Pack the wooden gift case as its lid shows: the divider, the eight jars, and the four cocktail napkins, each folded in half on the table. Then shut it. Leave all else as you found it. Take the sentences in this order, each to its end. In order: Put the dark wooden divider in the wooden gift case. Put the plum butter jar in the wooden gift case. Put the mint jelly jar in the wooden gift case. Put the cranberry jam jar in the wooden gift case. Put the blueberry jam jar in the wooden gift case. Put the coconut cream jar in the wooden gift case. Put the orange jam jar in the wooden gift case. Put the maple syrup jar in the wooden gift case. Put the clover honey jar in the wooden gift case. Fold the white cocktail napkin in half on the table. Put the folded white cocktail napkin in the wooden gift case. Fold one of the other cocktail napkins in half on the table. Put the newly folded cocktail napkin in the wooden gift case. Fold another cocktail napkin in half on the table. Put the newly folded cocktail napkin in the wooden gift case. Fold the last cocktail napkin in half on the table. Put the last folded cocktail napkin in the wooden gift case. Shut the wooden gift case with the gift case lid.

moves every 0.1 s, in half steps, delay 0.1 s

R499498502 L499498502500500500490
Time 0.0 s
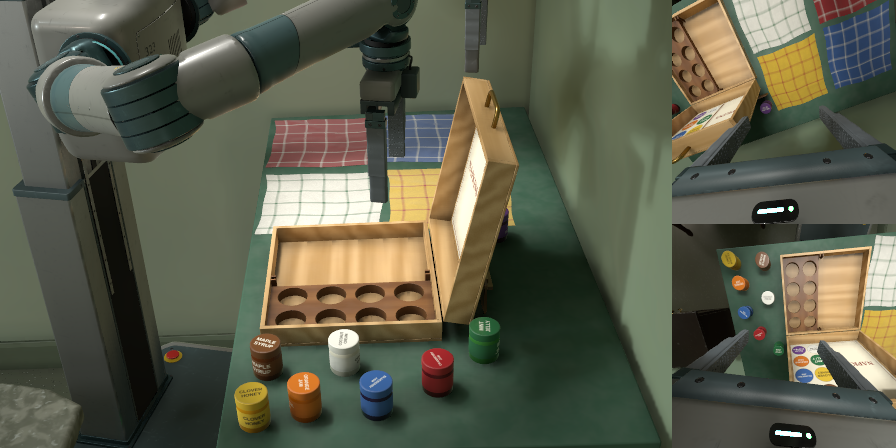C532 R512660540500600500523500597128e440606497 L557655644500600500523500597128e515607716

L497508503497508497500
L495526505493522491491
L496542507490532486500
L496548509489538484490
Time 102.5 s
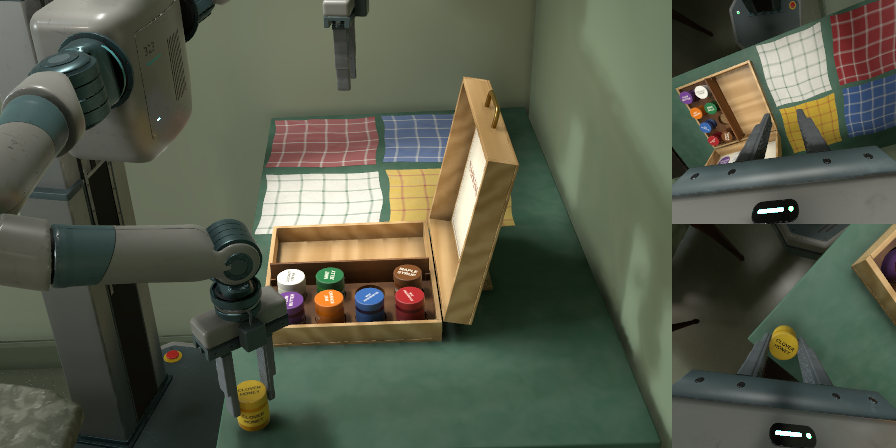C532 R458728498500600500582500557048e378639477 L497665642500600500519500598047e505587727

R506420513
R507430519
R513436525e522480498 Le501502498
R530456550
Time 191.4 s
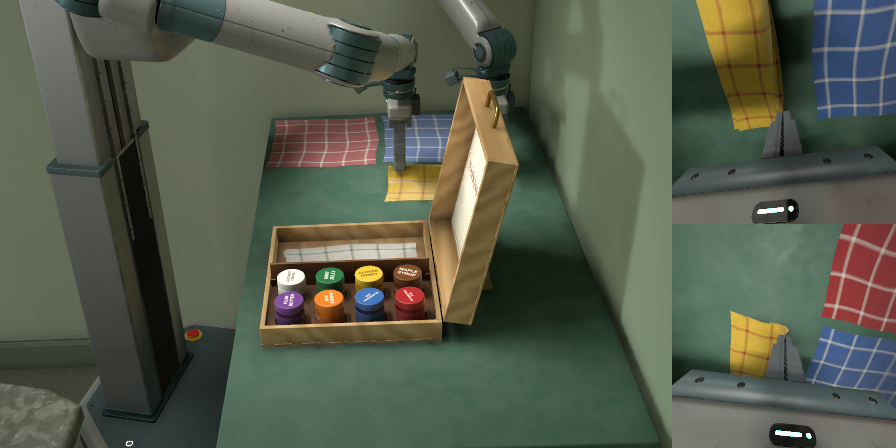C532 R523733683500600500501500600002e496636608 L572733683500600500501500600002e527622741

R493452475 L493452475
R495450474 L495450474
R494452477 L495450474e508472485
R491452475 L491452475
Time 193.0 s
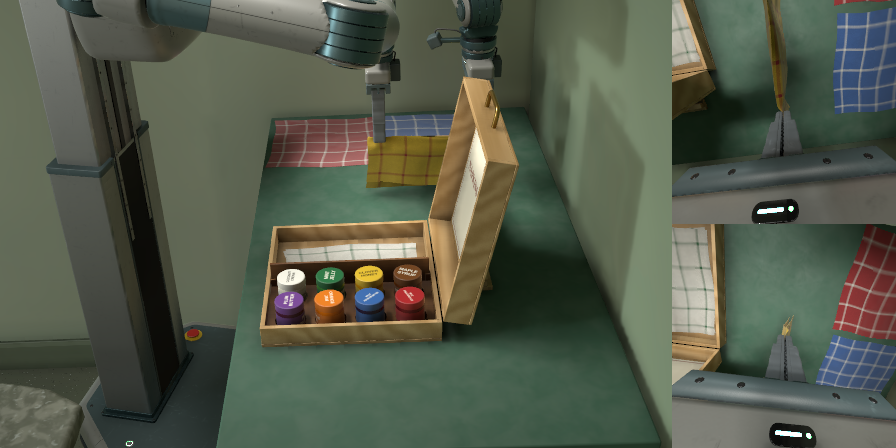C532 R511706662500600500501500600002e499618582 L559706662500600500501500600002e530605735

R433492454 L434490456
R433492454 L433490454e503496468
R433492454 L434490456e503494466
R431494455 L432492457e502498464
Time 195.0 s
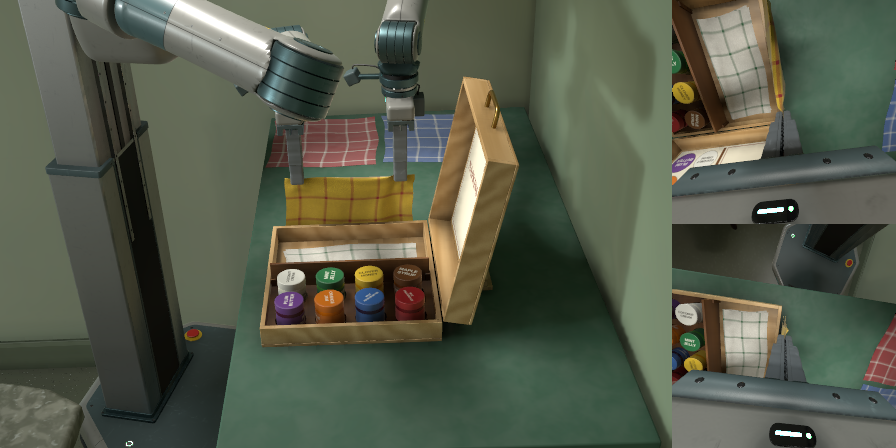C532 R471707624500600500501500600002e481620543 L520707623500600500501500600002e529607703

R499518465 L499518465
R498522463 L499520465
R499522465 L499522465
R498522463e468498467 L498522463
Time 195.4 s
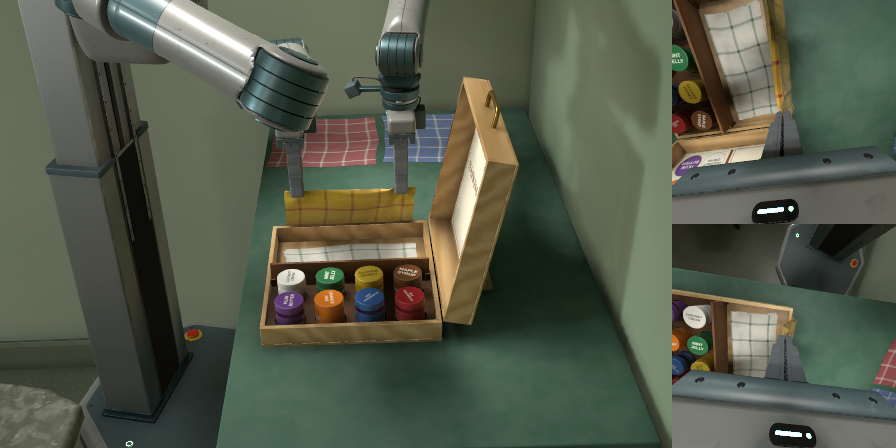C532 R471710617500600500501500600002e476621537 L520710617500600500501500600002e527611696

R499522465e471496471 L499522465
R497522468 L499520467
R496522472 L498522471
R499520473 L497522474
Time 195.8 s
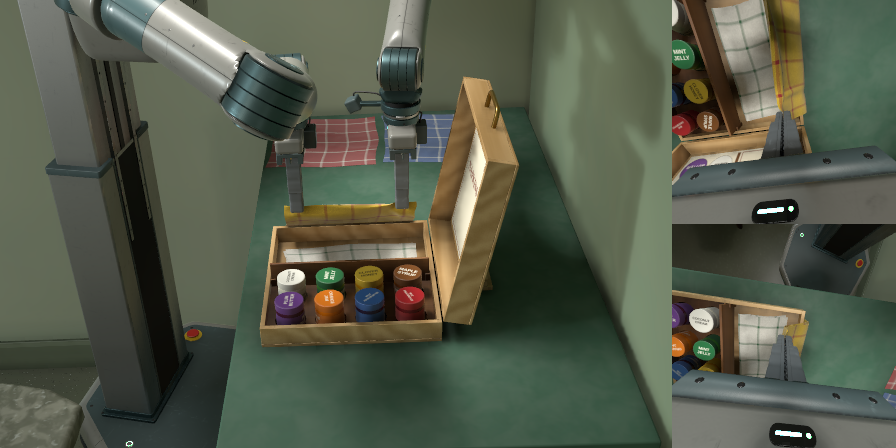C532 R471715611500600500501500600002e471621531 L520715610499600500501500600002e525614690

R499520473 L499520473
R499520473 L499520473
R497520474 L499520473
R497520474 L497520476
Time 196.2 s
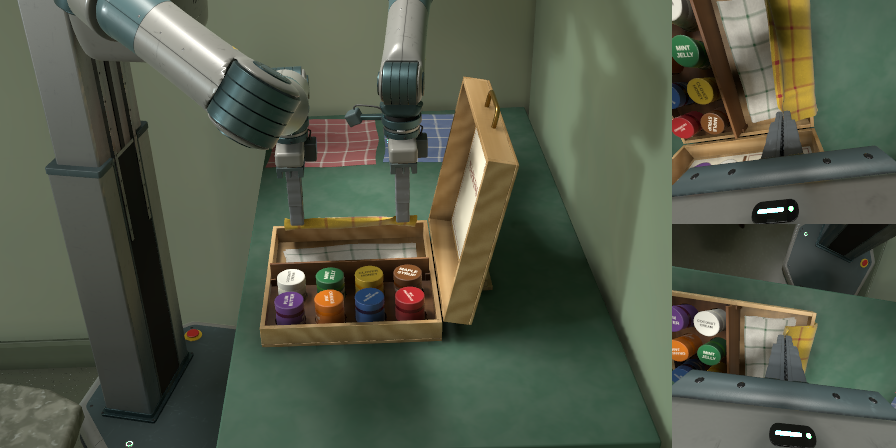C532 R471718606500600500501500600002e466622527 L520719605499600500501500600002e523618685

R499520475 L497518476
R500520477 L498518478
R498518480 L498518480e484516471
R497516480 L499516482499500498500e484514473
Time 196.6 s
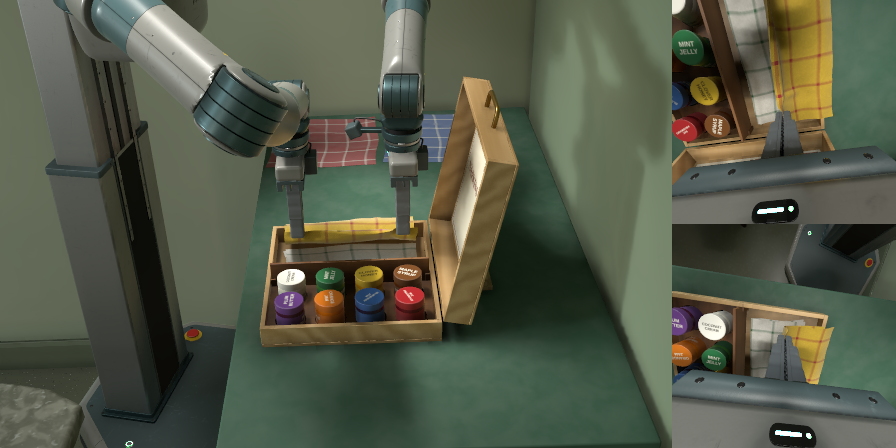C532 R471722601500600500501500600002e462622524 L520722600499600500501500600002e520621680

R497516482 L499516482e484512471
R499518482 L497516480
R499518482 L499516482
R499516482 L499516482
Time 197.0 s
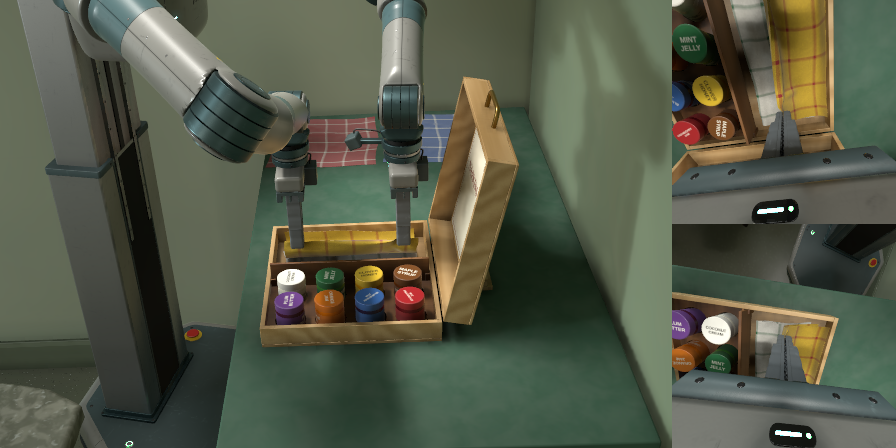C532 R471726597500600500501500600002e459623522 L520726597500600500501500600002e517623675

R497516482 L499516482
R498516484 L498516484
R498516486 L498516486
R499514488 L497514488
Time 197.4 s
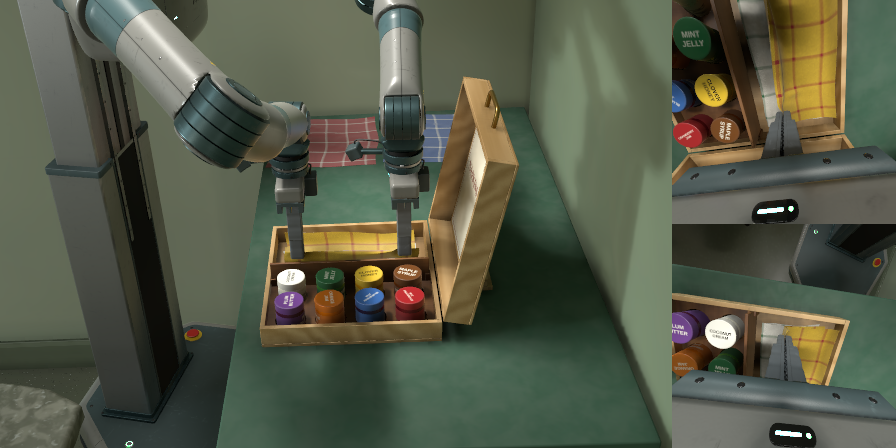C532 R471729594500600500501500600002e456624520 L520729593500600500501500600002e514626672

R499514490 L499514490
R499514490 L499514490
R499516490 L499514488
R499516488 L497514488
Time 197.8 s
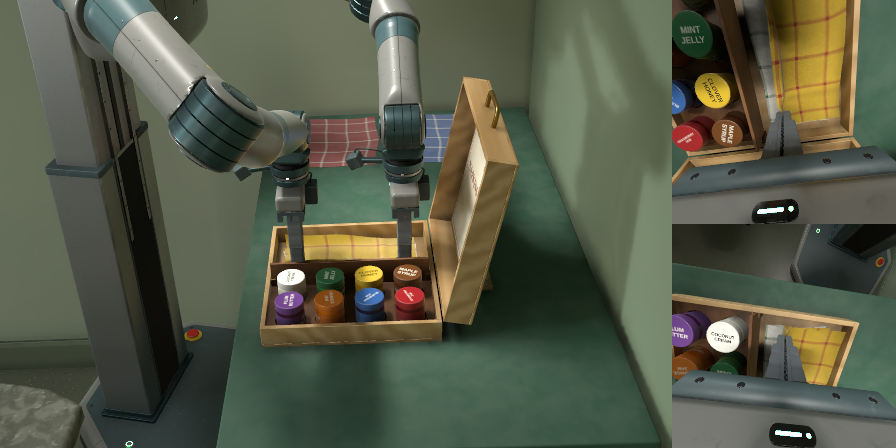C532 R471732591500600500501500600002e454625519 L520732591500600500501500600002e512629669

R499514488 L497514490
R498508492
hold
hold
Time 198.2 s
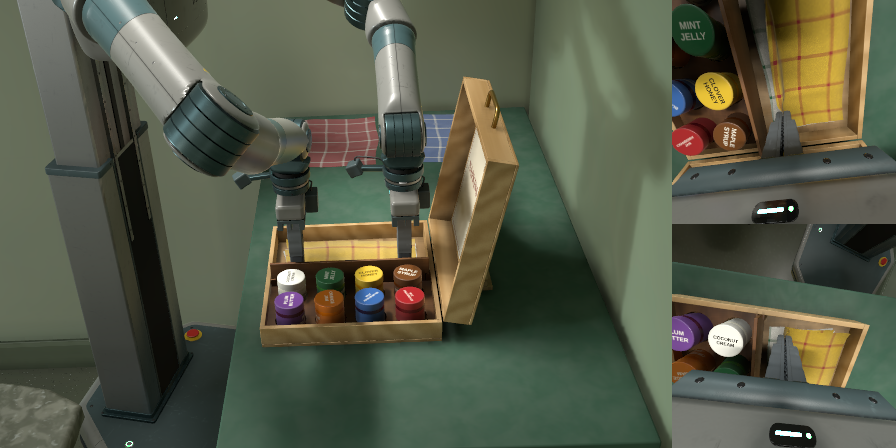C532 R471734589500600500501500600002e453626518 L520734589500600500501500600002e510631666

L499498502
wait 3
R499498504
L499498504
hold
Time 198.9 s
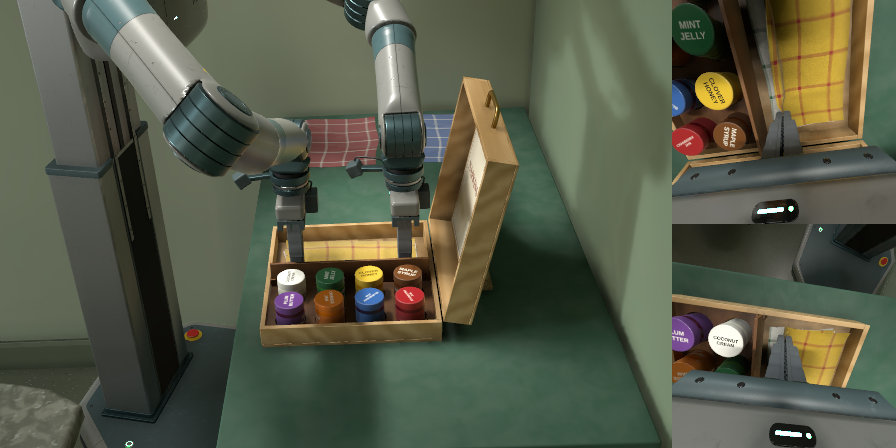C532 R471734589500600500501500600002e453626518 L520734589500600500501500600002e509631666

hold
hold
R498498501500500500510 L498498501500500500507
R497498497500500500513 L497498497500500500513
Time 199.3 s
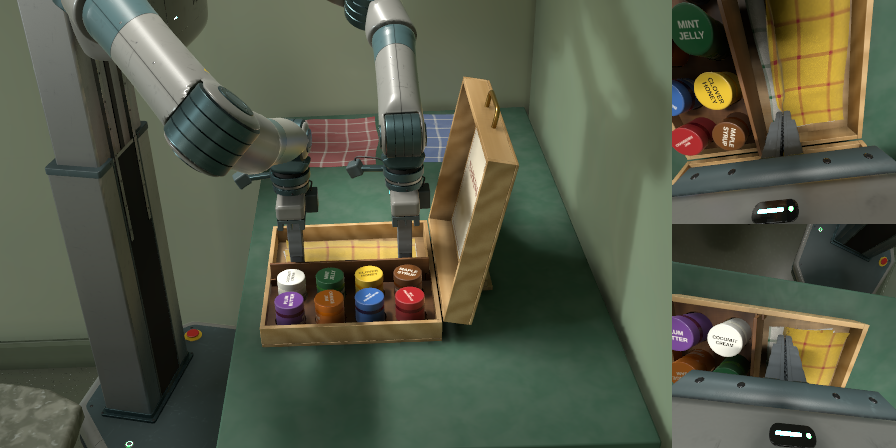C532 R471734590500600500501500600003e453626518 L520735589500600500501500600005e510632667

R498498494 L498498494
R498498492 L498498492
R500498492 L498498492
R498498492 L498496492
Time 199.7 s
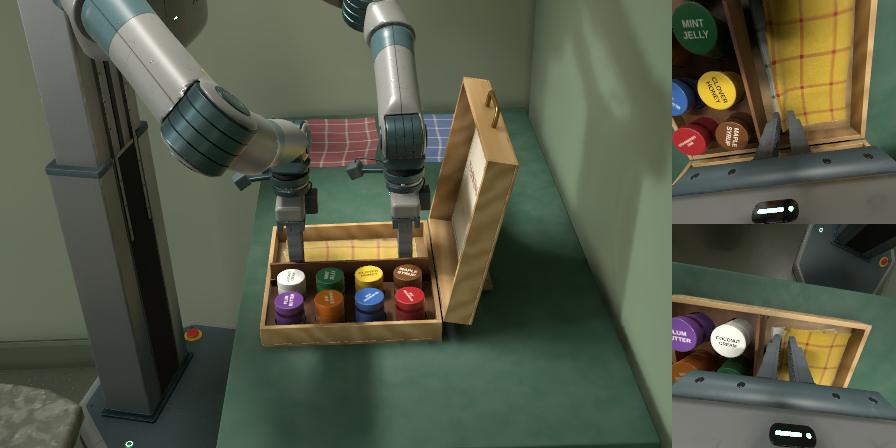C532 R471734588500600500501500600015e452625518 L520735588500600500501500600015e509632665

R498498492 L498496492
R498496492 L498494492
R498490494 L499490496
R499484498 L500484500
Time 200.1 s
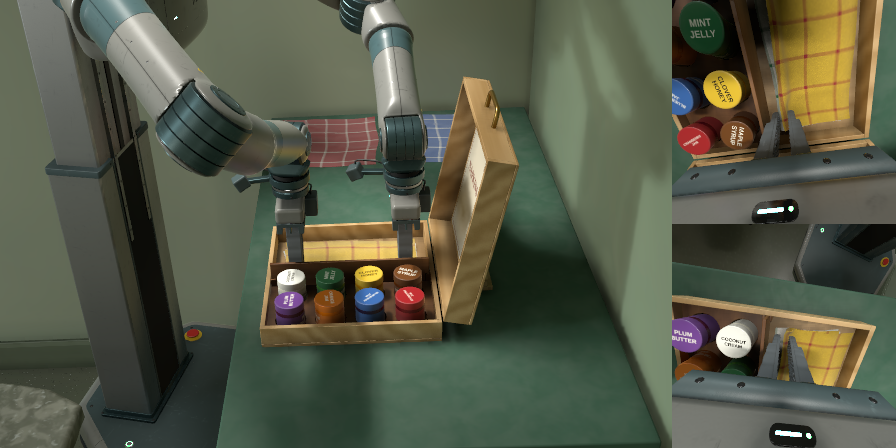C532 R471734586500600500501500600015e451624517 L520734586500600500501500600015e507632664

R499480502e506482498 L499480502
R499480502e506482498 L499478502
R497476505 L497474505
R499472511500500500496 L499470511500500500496
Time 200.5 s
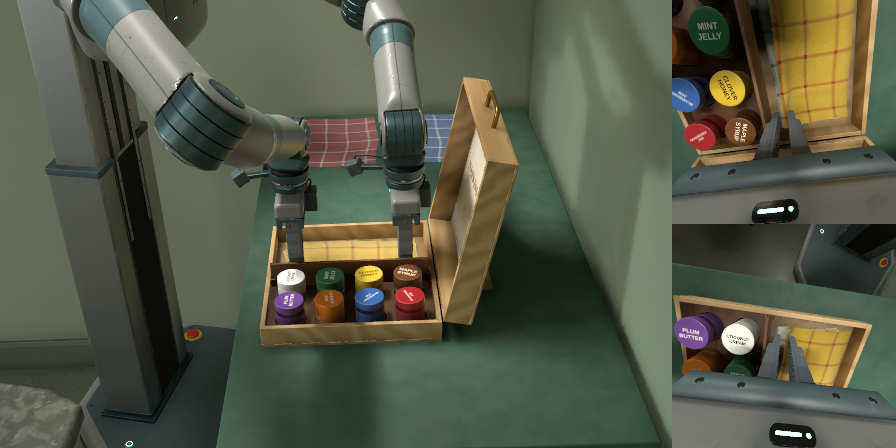C532 R471731586500600500501500600015e451622516 L520731586500600500501500600015e508631664

R498478523 L498476523e519480515
R500488535 L498488538
R498496546 L499498548
R499498550500500500496 L499500550500500500495
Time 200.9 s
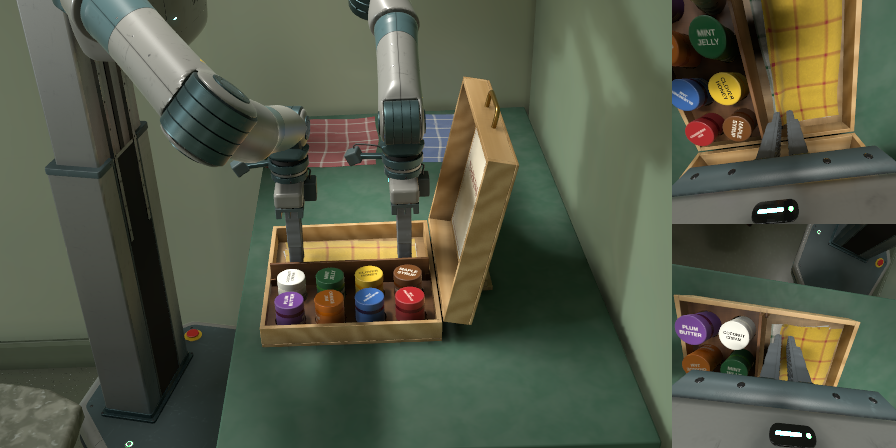C532 R471728590500600500501500600011e453621517 L520728590500600500501500600011e512627667

R499500548 L499500548
R498500546 L498500544
R498500532 L498498532
hold
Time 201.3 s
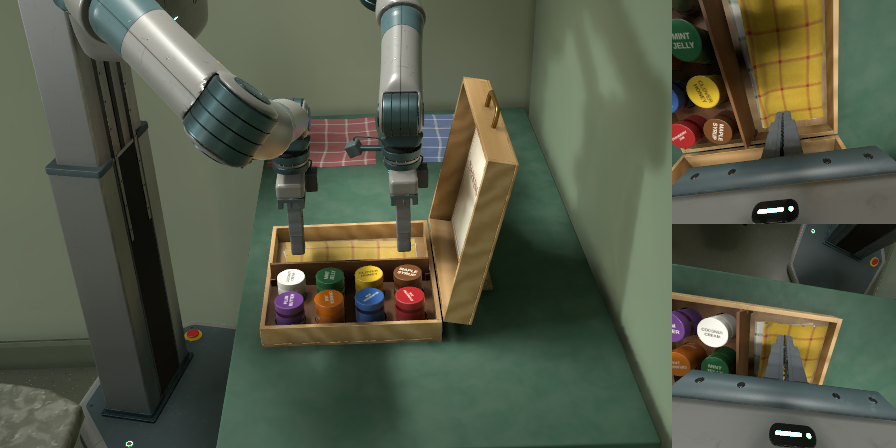C532 R471728598500600500501500600003e459625522 L520729598501600500501500600002e516626675

L498498507501500502500
hold
hold
R499510502498500501495 L497510503500500500495
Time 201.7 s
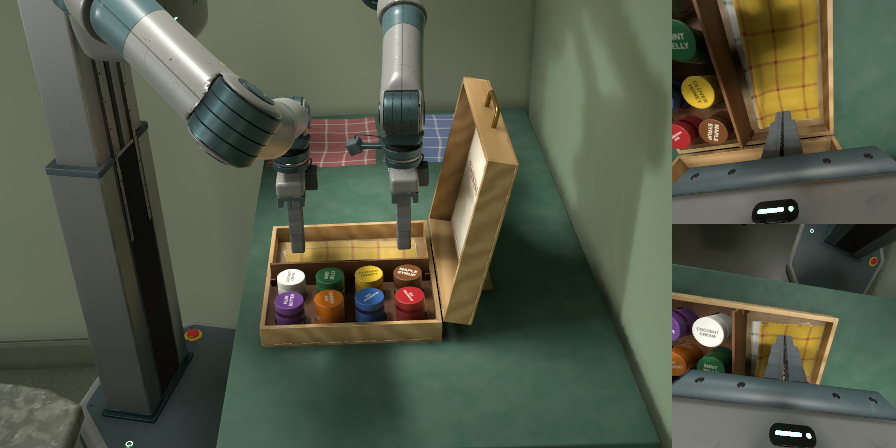C532 R471728599500600500501500600003e460626523 L520729599500600500501500600002e517626677

R497524505 L497522503
R497534505 L497532505
R499534502 L499530504
R499524502 L499522502e490514494
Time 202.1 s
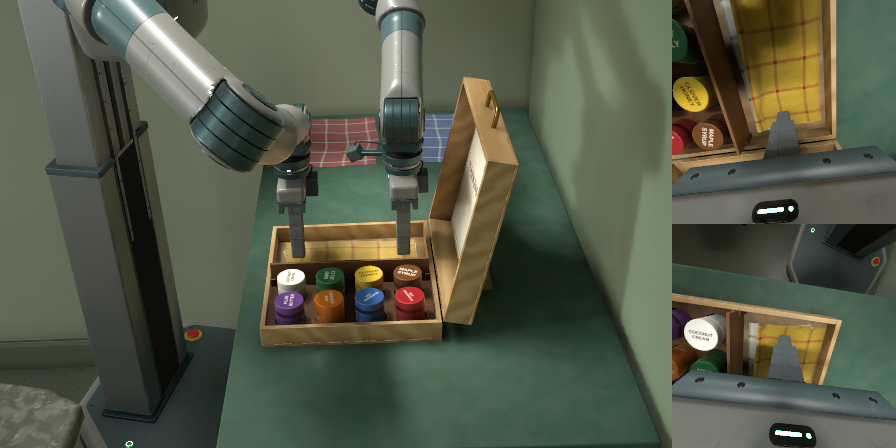C532 R471733600499600500501500600000e460628525 L520733599500600500501500600000e516628676

R499516502 L498514501e492508494
R499508502 L499510502e494506493
R499506502 L499508502
R499504502
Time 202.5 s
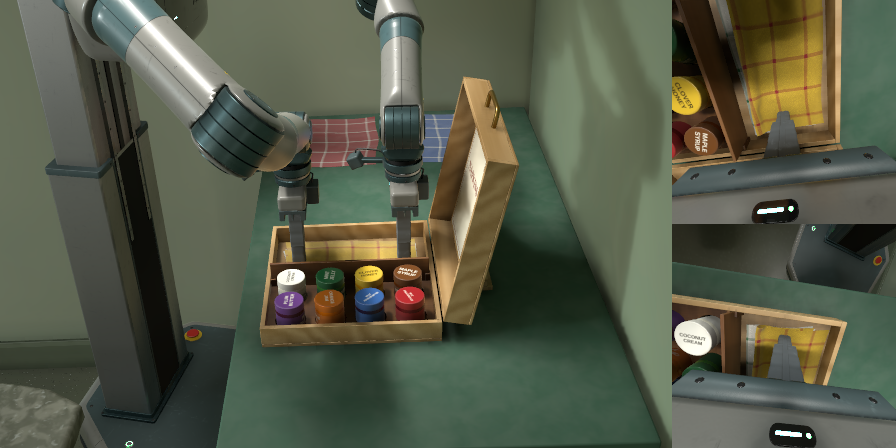C532 R471736599499600500501500600000e460630525 L520736599500600500500500600000e515630675

hold
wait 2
R498500499 L498500501
R499500496 L499500496
R500500492 L498500494
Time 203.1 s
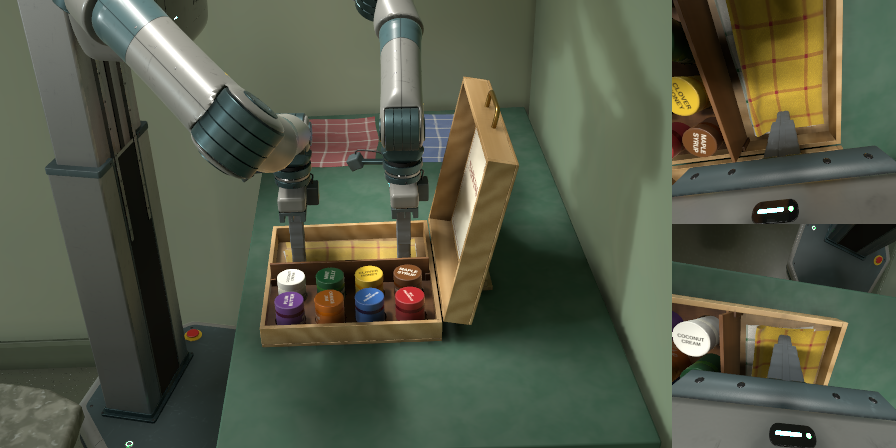C532 R471737599499600500501500600000e460631525 L520736599500600500501500600000e515631675

R499500490 L498500492
R499500488 L498500492
R498500486 L499500490
R498500486 L499500490
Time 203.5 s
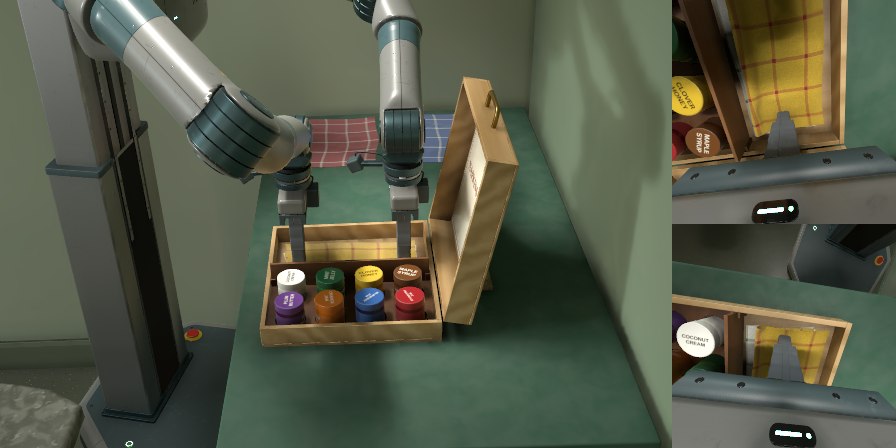C532 R471737598499600500501500600000e459630524 L520737597500600500501500600000e514631674

R498500486 L499500490
R499500488 L498500492
R499498488 L498498492
R500488492499500498500 L499488496
